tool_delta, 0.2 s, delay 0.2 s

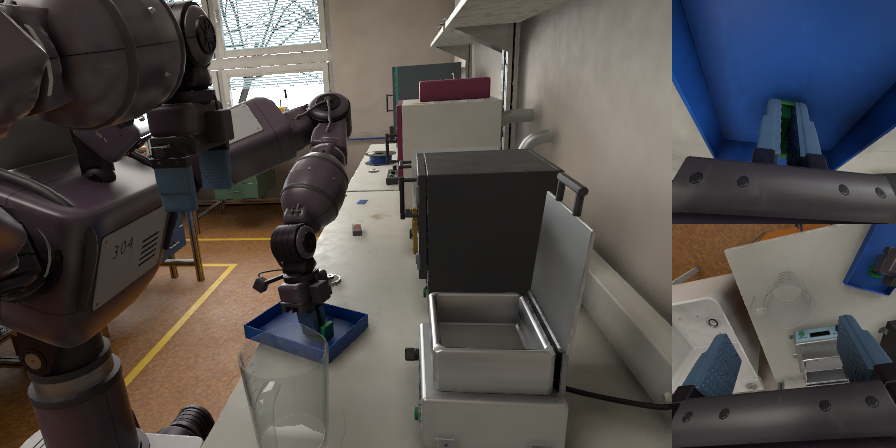R -176 120 551, 0 100 0, 15 0 99, 94. L -75 463 801, 15 98 -10, 56 0 83, 10. Camera 1336, -2 30 95, 100 7 0

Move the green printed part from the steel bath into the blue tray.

R500500500 L499501496500500500514
